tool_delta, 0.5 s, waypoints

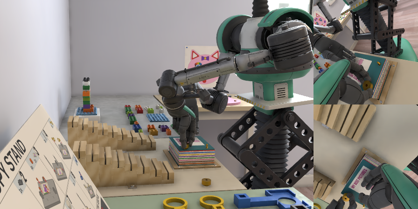R 99 297 1211, 1 35 -94, -6 94 35, 14, tips 15 32 124, 21 61 125, 4 62 126, -13 62 121, -28 64 110. L 95 316 1112, -1 100 0, -46 0 -89, 16, tips 16 -32 124, 24 -61 125, 5 -64 125, -10 -42 57, -22 -41 51. Base. Camera 391, 0 17 98, 100 -1 0

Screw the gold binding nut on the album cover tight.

R499505501501500500504t500501500i500500500m500506501r500500500 L499500499499501619485t502473489i498514495m500513494r500500500l500500500
